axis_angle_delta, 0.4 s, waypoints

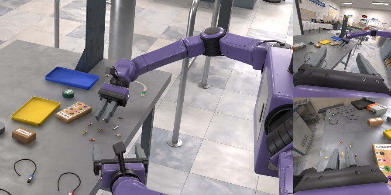R 616 -113 44, 17 87 -47, 98 -19 0, 22. L 481 279 197, 35 -93 -7, -93 -35 1, 94. Camera 285 1258 894, 12 -87 -48, -98 -18 9

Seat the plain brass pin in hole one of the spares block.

right position: -0.1 0.2 -1.1
left position: 0.0 0.0 0.0
